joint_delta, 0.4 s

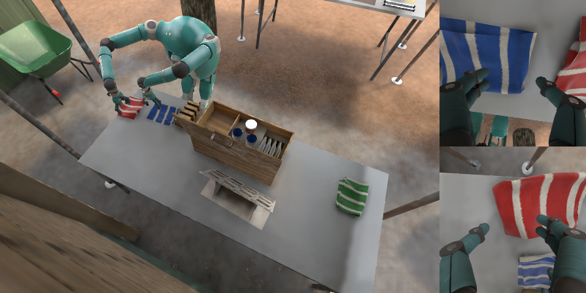R joints 99 63 -86 82 95 -74 -145, 574 -263 84, 1 0 -100, -100 -9 -1, 79, tips 0 -49 146, 12 47 147, -12 48 147. L joints 120 21 -103 80 -74 63 -3, 466 -81 76, -1 -1 -100, 15 -99 1, 79, tips 0 49 146, 12 -48 147, -12 -47 147. Torso joints 425. Base. Camera 1235 861 1382, -43 -23 -87, -42 91 -3

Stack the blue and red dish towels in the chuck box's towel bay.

R493496499486495506485501t500500500i500500500m500500500 L492488499487491497470501t500500500i500499500m500500500 B500500500
